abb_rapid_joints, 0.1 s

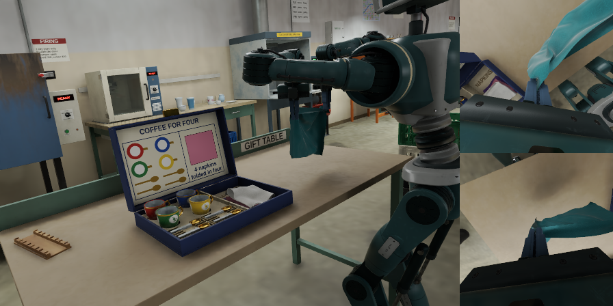R joints 111 25 -97 112 -72 85 -88, 367 -45 271, 1 0 -100, 11 99 0, 2. L joints 103 47 -90 120 -80 87 16, 385 140 260, 6 -9 -99, -84 -54 0, 2. Torso joints 422. Base. Camera -374 1139 449, 73 -64 -24, -67 -73 -10
T_ROB_R: MoveAbsJ [110.9,24.9,-96.9,112.1,-72.2,84.9,-88.2], vmax, fine, tool0;
T_ROB_R: g_MoveTo 2.1;
T_ROB_L: MoveAbsJ [102.5,46.6,-90.5,120.3,-80.0,87.3,16.4], vmax, fine, tool0;
T_ROB_L: g_MoveTo 2.4;
Set_torso [422.1];
Set_base [0.0,0.0,0.0];

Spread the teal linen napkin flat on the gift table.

T_ROB_R: MoveAbsJ [112.4,24.9,-94.4,111.8,-69.9,87.2,-91.9], vmax, fine, tool0;
T_ROB_R: g_MoveTo 0.0;
T_ROB_L: MoveAbsJ [105.2,47.8,-88.5,122.9,-76.8,89.5,21.7], vmax, fine, tool0;
T_ROB_L: g_MoveTo 4.8;
Set_base [-0.2,0.1,0.0];
